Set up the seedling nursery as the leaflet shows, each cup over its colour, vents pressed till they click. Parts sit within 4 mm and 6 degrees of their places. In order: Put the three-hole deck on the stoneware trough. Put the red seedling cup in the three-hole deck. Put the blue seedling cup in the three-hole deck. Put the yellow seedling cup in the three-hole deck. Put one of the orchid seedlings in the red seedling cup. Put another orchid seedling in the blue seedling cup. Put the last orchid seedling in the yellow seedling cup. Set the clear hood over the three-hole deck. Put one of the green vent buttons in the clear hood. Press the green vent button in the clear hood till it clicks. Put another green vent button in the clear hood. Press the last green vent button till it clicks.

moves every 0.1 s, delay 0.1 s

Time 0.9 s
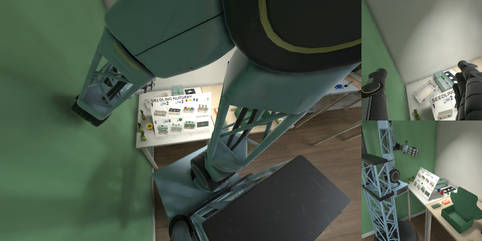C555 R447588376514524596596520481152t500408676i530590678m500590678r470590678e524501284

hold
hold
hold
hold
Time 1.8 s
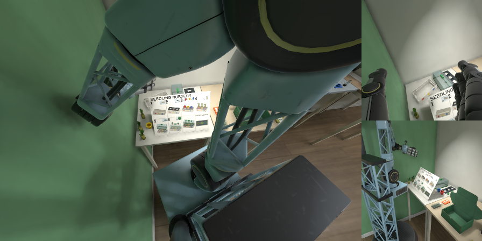C555 R447589376514524596596520481152t500408676i530590678m500590678r470590678e525501282

Ri500517491r500517491
Ri500522487r500522487
Ri500517490r500517490
Ri500515489r500515489
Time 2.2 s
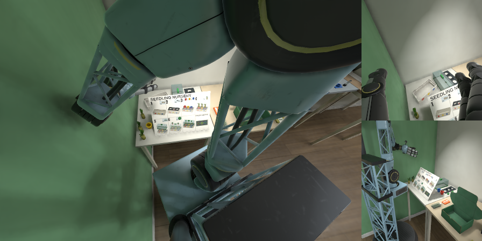C555 R447589376514524596596520481152t500407676i530609668m500590678r470609668e525501282

Ri500511491r500511491
Ri500509493r500509493
Ri500504497r500504497
Ri500503498r500503498
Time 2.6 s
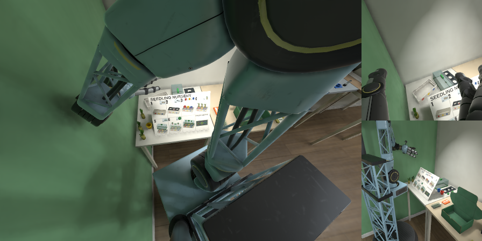C555 R447589376514524596596520481152t500407676i530623658m500590678r470623658e525501282

hold
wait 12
Re501500504
hold
R500500500
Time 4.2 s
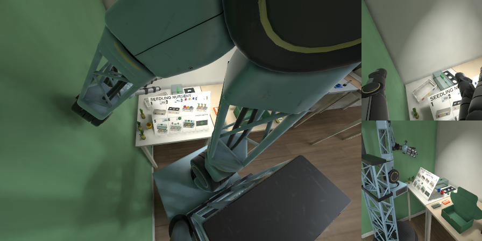C555 R447589376514524596596520481152t500407676i530625657m500590678r470625657e525501283

hold
hold
hold
hold
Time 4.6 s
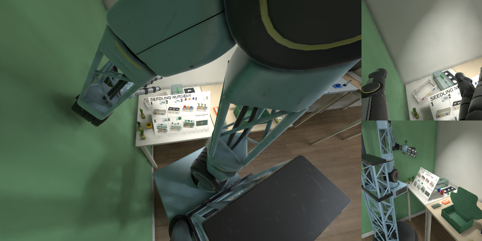C555 R447589376514524596596520481152t500407676i530625657m500590678r470625657e525501283

hold
R504496499t500502500m500498500e507500500
R509492499499501502500t500505500m500495500
R518488499493505508500t500508500m500492500
